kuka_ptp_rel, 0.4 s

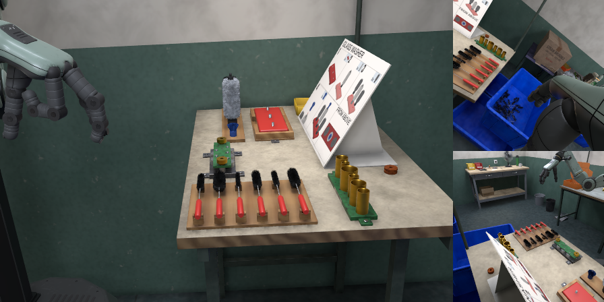R joints 63 56 82 36 -115 -40, 484 -526 1136, 0 0 -100, 100 0 0, 115, tips 19 -13 147, 30 125 149, 8 126 150, -13 49 82. Torso joints 613. Base. Camera 812 -1137 1349, -11 92 -38, 99 10 -5

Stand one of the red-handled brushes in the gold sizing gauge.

PTP_REL {A1 -0.45, A2 0.11, A3 -0.63, A4 -0.54, A5 0.40, A6 -0.14}
SET_base({forward 12.6, left 0.0, turn_left 0.00})
